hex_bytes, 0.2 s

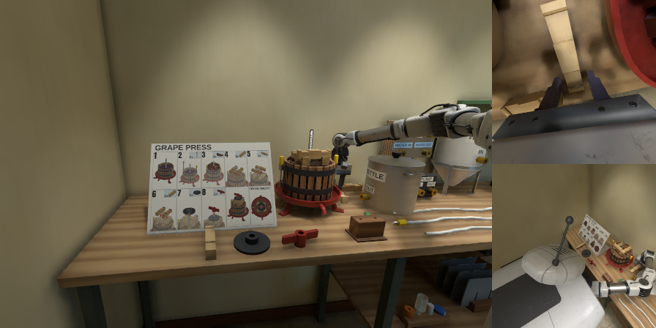R 410 378 983, -5 100 0, -99 -5 -12, 49. Base. Camera 407, 0 26 97, 100 -1 0

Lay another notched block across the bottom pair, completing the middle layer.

7FB7FE804800800800EC1800800800
